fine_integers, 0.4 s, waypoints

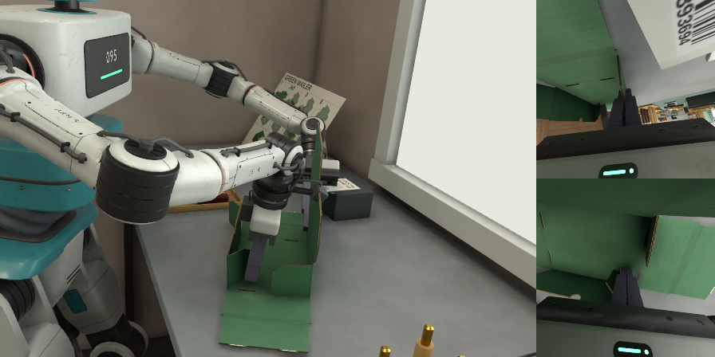R 443 -74 27, -13 14 -98, 3 -99 -14, 0. L 544 126 48, 5 -78 -62, 100 4 3, 2. Base. Camera 515 -913 536, -6 93 -35, 99 10 8
44309,-7355,2685,-29924,-597,1884,0,54438,12569,4794,16486,16966,-7653,240,0,0,0

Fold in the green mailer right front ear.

42895,-6084,2424,-30241,-566,2076,500,54323,12530,3693,16498,17023,-7658,40,-8,-1,1
